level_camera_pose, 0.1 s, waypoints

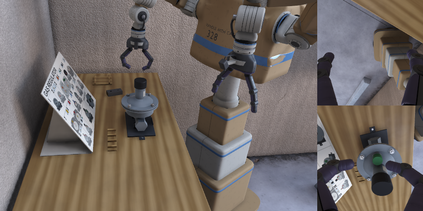R -72 482 1158, -3 100 -1, 99 3 -11, 51, tips 0 -34 131, 0 33 132. L 249 393 757, 0 100 0, -63 0 78, 126, tips 0 75 146, 0 -74 147. Base. Camera 714, 3 49 87, 100 -5 0
R482620540497600499599503489051t500500500i500500500 L562598439500600500437500578126t500500500i500500500 B500500500

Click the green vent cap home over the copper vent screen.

R480616544498600500599502489050i500501500 B500499501
